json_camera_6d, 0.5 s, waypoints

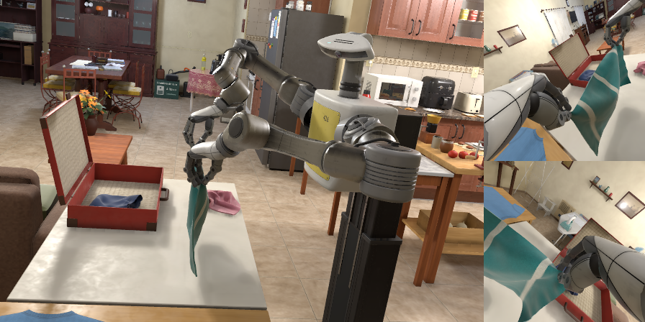R -160 -59 1618, -22 95 23, -93 -14 -34, 1, tips 18 46 131, 25 63 135, 7 64 135, -11 59 131. L -103 52 1235, -16 84 52, 84 39 -37, 0, tips 18 -47 132, 25 -62 135, 6 -59 133, -11 -58 131. Base. Camera 762, 11 -95 -29
{"right": {"position": [-0.160, -0.059, 1.618], "rotation": [0.291, 0.295, -0.910, -0.930, -0.136, -0.342], "gripper": 0.001, "thumb": [0.018, 0.046, 0.131], "index": [0.025, 0.063, 0.135], "middle": [0.007, 0.064, 0.135], "ring": [-0.011, 0.059, 0.131]}, "left": {"position": [-0.103, 0.052, 1.235], "rotation": [0.513, -0.382, 0.768, 0.843, 0.393, -0.368], "gripper": 0.000, "thumb": [0.018, -0.047, 0.132], "index": [0.025, -0.062, 0.135], "middle": [0.006, -0.059, 0.133], "ring": [-0.011, -0.058, 0.131]}, "base": [0.000, 0.000, 0.000]}

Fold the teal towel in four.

{"right": {"position": [-0.152, -0.118, 1.614], "rotation": [0.263, 0.265, -0.928, -0.936, -0.162, -0.312], "gripper": 0.000, "thumb": [0.018, 0.054, 0.128], "index": [0.024, 0.055, 0.132], "middle": [0.007, 0.059, 0.133], "ring": [-0.011, 0.059, 0.131]}, "left": {"position": [-0.105, 0.003, 1.229], "rotation": [0.263, -0.488, 0.832, 0.945, 0.302, -0.122], "gripper": 0.000, "thumb": [0.018, -0.056, 0.129], "index": [0.023, -0.053, 0.132], "middle": [0.006, -0.058, 0.133], "ring": [-0.011, -0.058, 0.131]}, "base": [0.000, 0.000, 0.000]}
